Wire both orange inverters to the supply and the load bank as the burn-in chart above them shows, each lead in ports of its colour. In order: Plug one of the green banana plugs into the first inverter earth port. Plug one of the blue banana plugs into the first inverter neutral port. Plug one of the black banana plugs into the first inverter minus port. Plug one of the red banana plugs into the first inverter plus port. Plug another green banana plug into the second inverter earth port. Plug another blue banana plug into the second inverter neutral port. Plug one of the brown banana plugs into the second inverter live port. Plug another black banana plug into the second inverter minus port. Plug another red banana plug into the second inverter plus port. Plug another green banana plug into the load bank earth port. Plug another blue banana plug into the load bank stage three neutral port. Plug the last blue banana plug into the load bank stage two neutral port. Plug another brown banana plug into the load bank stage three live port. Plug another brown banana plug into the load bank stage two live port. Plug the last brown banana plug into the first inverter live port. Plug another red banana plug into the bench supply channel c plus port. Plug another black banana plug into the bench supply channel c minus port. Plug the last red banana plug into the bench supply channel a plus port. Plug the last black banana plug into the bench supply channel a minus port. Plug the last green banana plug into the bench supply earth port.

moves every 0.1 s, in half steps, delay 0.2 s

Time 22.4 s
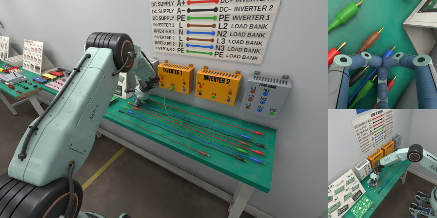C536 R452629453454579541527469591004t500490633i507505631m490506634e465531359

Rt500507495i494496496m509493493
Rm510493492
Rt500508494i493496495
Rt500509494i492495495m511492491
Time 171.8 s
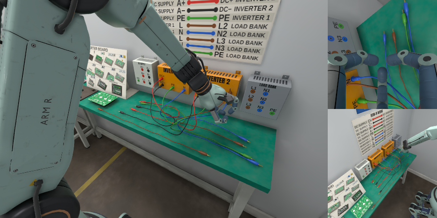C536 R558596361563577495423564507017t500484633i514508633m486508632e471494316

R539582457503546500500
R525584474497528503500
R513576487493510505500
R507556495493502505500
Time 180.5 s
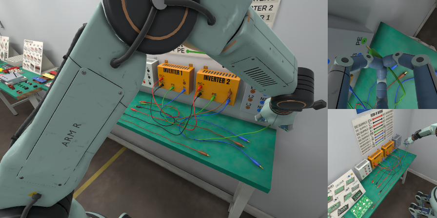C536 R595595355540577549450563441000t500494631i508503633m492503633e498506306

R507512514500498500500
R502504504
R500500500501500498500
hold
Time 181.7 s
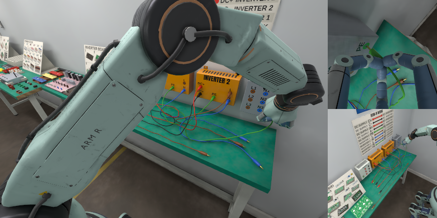C536 R600600361531582548459557429000t500494630i508503633m492504633e504513309

R501506506
R502504507
R504500508
Rt500510493m519490483
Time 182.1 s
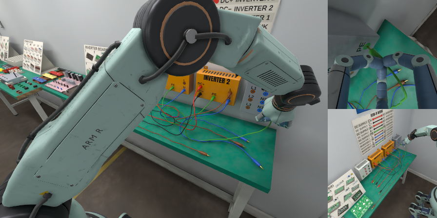C536 R599601362532582548459557429000t500494630i508504633m492504633e505514310

hold
hold
R503500505
R506500508
R508500512
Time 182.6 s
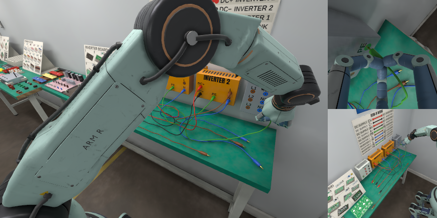C536 R600601363532582548459557429000t500494630i508504634m492504633e505514310

R510500513
R508500515501500498500t500510493
R510502516
R510502519
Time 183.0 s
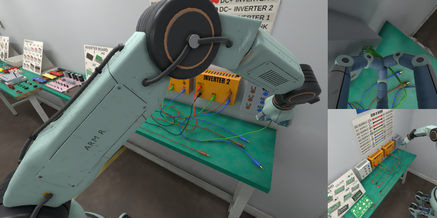C536 R601601364531582548459557429000t500495630i508504634m492505633e506515311

R510502516
R508500515
Ri480488482
hold
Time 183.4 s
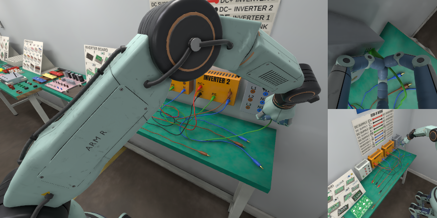C536 R602601365532582548459557429000t500496630i508506634m492506634e506516311

hold
R503502505t500507494i482489484m517489484
R500502500t500499498i491493491m509493491
R498502499t500491502i502500497m498500497
Rt500489503i505503499m495503499
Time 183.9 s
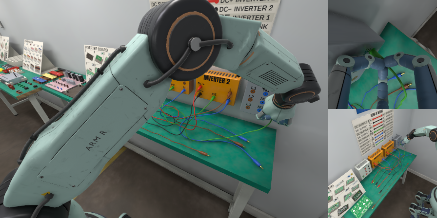C536 R601601365532582548459557429000t500496630i508506634m492506634e506516311

R497496497t500489504i506504500m494504500
R493488489t500490503
R485478480502504501500t500493502m498501501
R479466469506512499500t500499500i501500500
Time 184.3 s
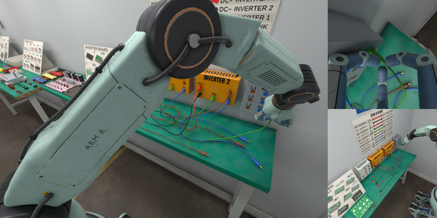C536 R601601365532581548459558430014t500485633i513507632m487507632e506515311

R469466462513530497500t500502499
R462472458521550497500t500503499i499500500
R458482457521560497500
R459490455515560497500
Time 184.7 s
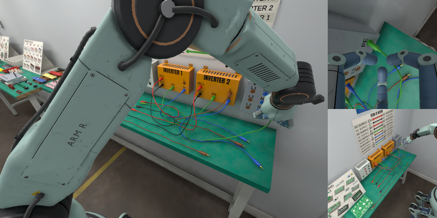C536 R596594358541577548449563442018t500483633i514508633m486508633e498507307

R465498461508552499500
R468502466504546501500
R471504473503540500500
R474504475503536500500
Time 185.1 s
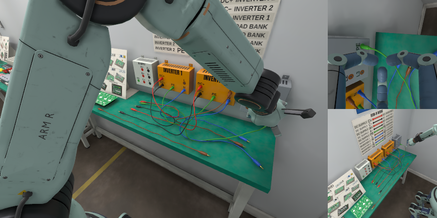C536 R588592348560572535432569475016t500484633i514508633m486508633e485496305

R475508474503536500500
R475512474501536498500
R472518474501538498500
R471520473501542498500
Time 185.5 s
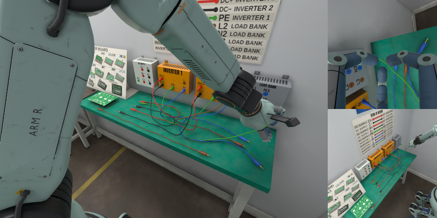C536 R582593342568571519428570497016t500484633i514508633m486508633e478493306

R469528469497552500500
R469540469493560505500
R474552475490562509500
R482562485490562512500
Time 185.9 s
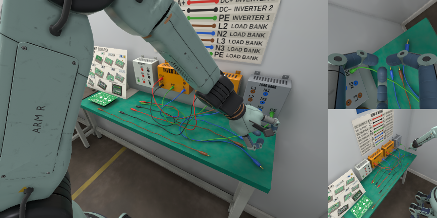C536 R575598334571571493432570523016t500484633i514508633m486508633e476493309

R491572498492564516500
R503576513495560519500
R514570530498544514500
R524558540501528508500
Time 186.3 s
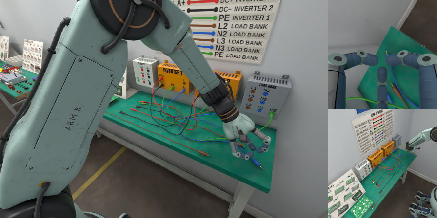C536 R571610331555575463441566546016t500484633i513508633m486508633e486503319

R525536539503512503500
R521516531504500498500
R510506516
hold
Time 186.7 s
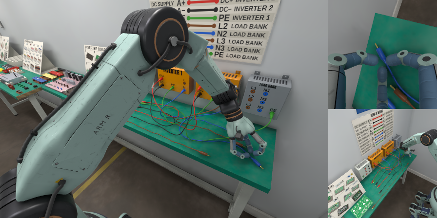C536 R576623339539579452448562559016t500484633i513508633m486508633e497518329

R500500500
hold
R501502498
R509512495501504498500
R516524490501508498500
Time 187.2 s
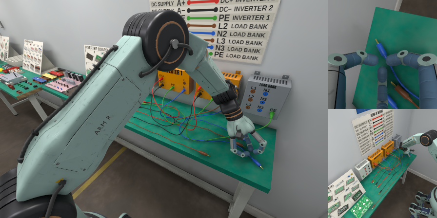C536 R576623340540579453448562560016t500484633i513508633m486508633e497520329

R515526489
R508520494
R503518497
R501516498
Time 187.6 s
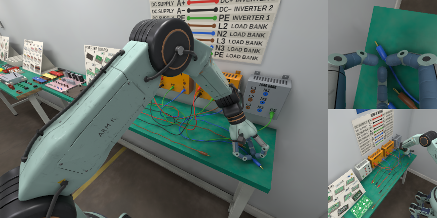C536 R579627338538579452451561562016t500484633i513508633m486508633e500523330

hold
hold
hold
Rt500505500i496498500m504499500
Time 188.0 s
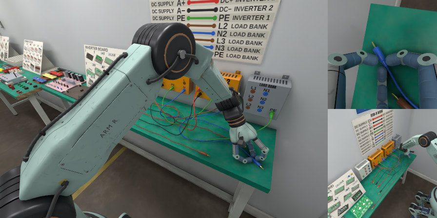C536 R579629338539579452451561562015t500484633i514507632m486507632e501525330

hold
Ri496498500m505498500
Rt500505500i496498500m505498500
Rt500499500i496498500
Rt500502499i496499498m504499498
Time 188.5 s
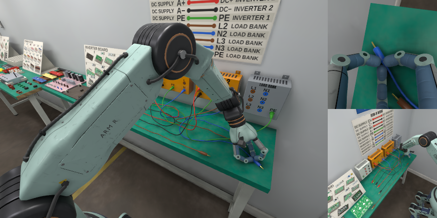C536 R579630338539579452451561562007t500488633i510505632m490505633e501525330

Rt500504497i494498496m506498495
Rm506498495
Rt500505498i493497495m507497495
Rt500504498m508497495
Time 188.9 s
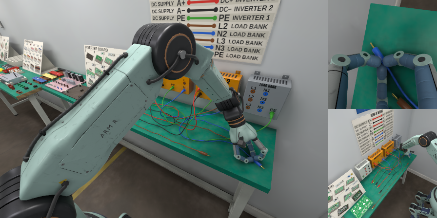C536 R579630338539579452451561562005t500489632i509504633m490504633e501525330

Rt500503499i492497495m508497495
Rt500503498i491496494m509497494
Rt500504498m509496493
Ri490496493m510496493
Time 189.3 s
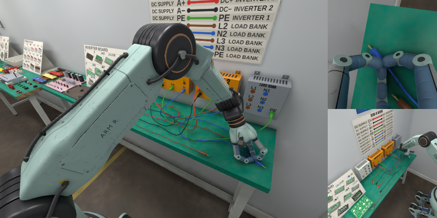C536 R579630338539579452451561562002t500492630i509504632m491504632e501525330

Rt500505498i489495492m511495492
Rt500505497i488495491
Rm512495491
Rt500506497i487494490m513494490
R500498500
R500490500t500507496i486493489m515493489
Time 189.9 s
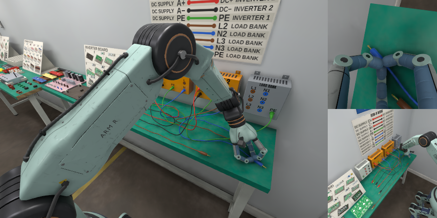C536 R579630338539579452451561562001t500493630i509503633m491503633e501525330

R500484500t500508495i485493488m515493488
R500480500i484492487m516492487
R500476500t500509494i483492486m517492486
R500472500i482491485m518491485
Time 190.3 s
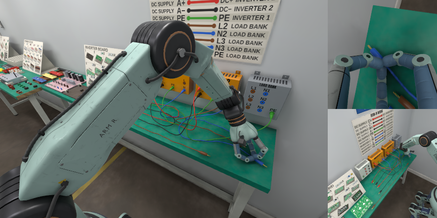C536 R579628338539579452451562562001t500494630i509504633m491503633e500524330

R500478500t500510493i482491484m518491484
hold
Rt500511492i481491483m519491483
hold
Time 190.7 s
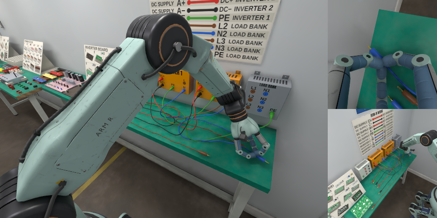C536 R579623338539579452451561562000t500494631i509503633m491503633e499521329

hold
R492484485
R482466472497500500500
R476440470491486498500
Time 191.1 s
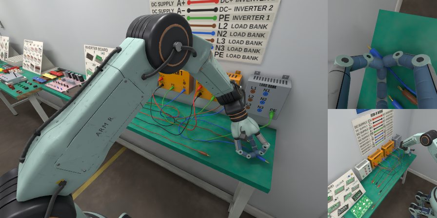C536 R579622338539579452451562562000t500494631i509504633m491504633e499521329

R478422476487468497500i481490483
R483422489484458494500
R492430501482454493500
R497442510482454493500
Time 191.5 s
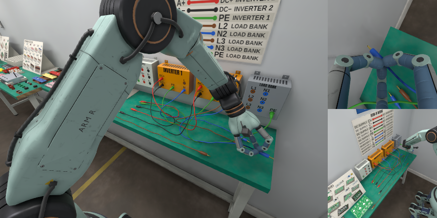C536 R575608332548575454443567549000t500494631i509504633m491504633e491509323

R500450518481454495500
R502458523480454493500
R505464525480454493500
R508472528478454495500
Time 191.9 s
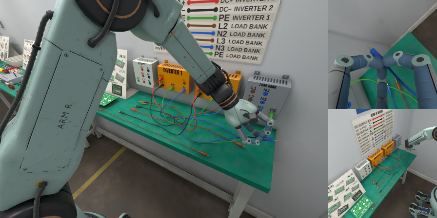C536 R574597334564567463435573521000t500494631i509504633m491504633e481500318

R510478529477454496500
R511484530477456496500
R510490532477456496500
R513494534477456496500
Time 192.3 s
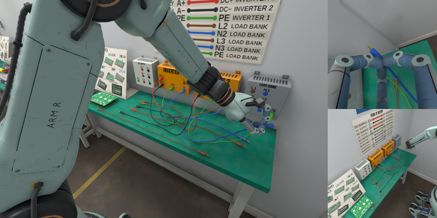C536 R577589341578559479438576481000t500494631i508504633m491504633e477496315

R513498534474456497500
R513502534474456497500
R515506536474458497500
R516508534473458498500
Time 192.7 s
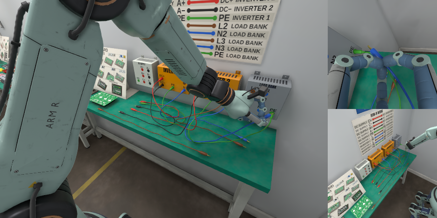C536 R580588349584554495452570447000t500494631i508504634m491504633e476496315

R516510534471458497500
R516514534473458495500
R516518534473460495500
R517524533476466498500
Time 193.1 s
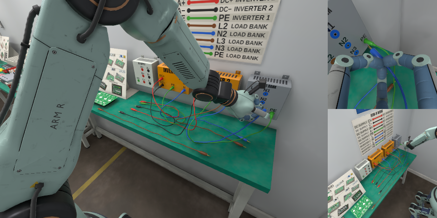C536 R584590358584553510474556421000t500494631i508504634m491504633e479497315

R517528530480474499500
R514526524490484499500
R509524518496494502500
R505514509
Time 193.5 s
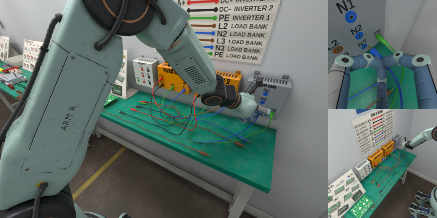C536 R587596365581555520495542409000t500494631i508504634m491504633e484501318

hold
hold
hold
R503506505500498500500
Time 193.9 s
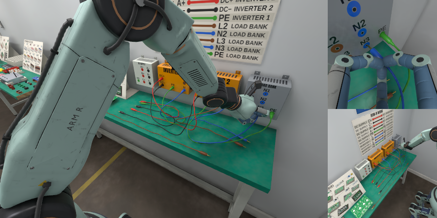C536 R588598366581555521495541409000t500494631i508504634m491504633e486503320

R508512509500496500500
R508512509
R505508504
R503508503
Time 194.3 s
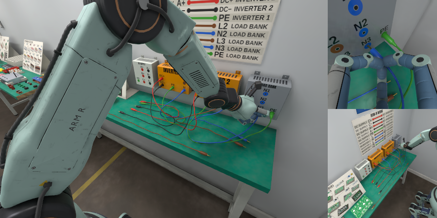C536 R589600367580555522497541409000t500494631i508504634m491504633e487504320

R505508504
R505504507
R505500509
hold
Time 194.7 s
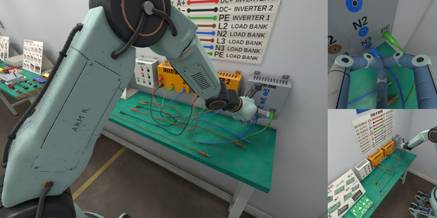C536 R590602368580555522497541409000t500494630i508504634m491504634e489506321

hold
hold
R502500501
hold
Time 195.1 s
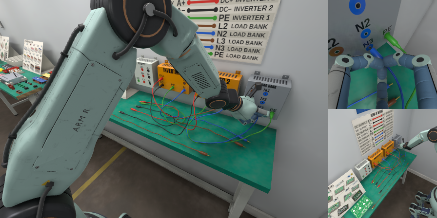C536 R591601369580555522497541409000t500495630i508504634m491504634e489506321

R503500505
R505500509
R508500512
R510500513
